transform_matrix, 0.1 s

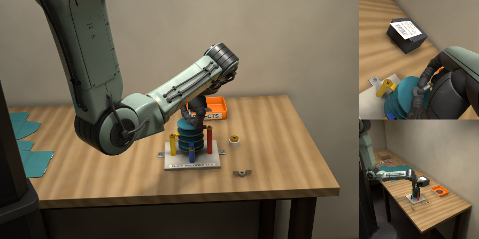R 442 214 955, -2 4 -100, 17 99 4, 7, tips 23 37 128, 26 72 131, 8 54 76, -13 52 68. Base. Camera -135 -673 1528, 46 76 -47, 84 -54 -5
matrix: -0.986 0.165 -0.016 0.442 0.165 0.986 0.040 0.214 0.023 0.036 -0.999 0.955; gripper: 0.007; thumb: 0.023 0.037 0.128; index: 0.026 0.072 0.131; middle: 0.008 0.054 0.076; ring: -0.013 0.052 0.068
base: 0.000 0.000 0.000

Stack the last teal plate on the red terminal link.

matrix: -0.986 0.166 -0.016 0.443 0.165 0.985 0.040 0.214 0.023 0.037 -0.999 0.955; gripper: 0.000; thumb: 0.023 0.039 0.127; index: 0.026 0.071 0.130; middle: 0.008 0.053 0.076
